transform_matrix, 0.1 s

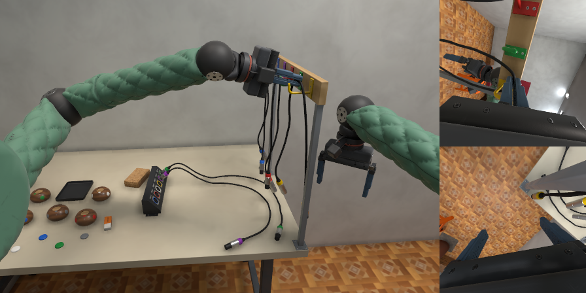R 850 -200 202, 0 0 -100, 0 100 0, 110. L 801 -57 484, 69 -67 -26, 16 -20 97, 5. Camera 103 -313 644, 74 52 -43, 57 -82 -1
right matrix: -1.000 0.001 -0.002 0.850 0.001 1.000 -0.001 -0.200 0.002 -0.001 -1.000 0.202; gripper: 0.110
left matrix: 0.702 0.162 0.693 0.801 0.711 -0.205 -0.673 -0.057 0.033 0.965 -0.259 0.484; gripper: 0.005

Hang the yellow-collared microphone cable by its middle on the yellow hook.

left matrix: 0.702 0.163 0.693 0.803 0.711 -0.205 -0.672 -0.058 0.032 0.965 -0.260 0.473; gripper: 0.045
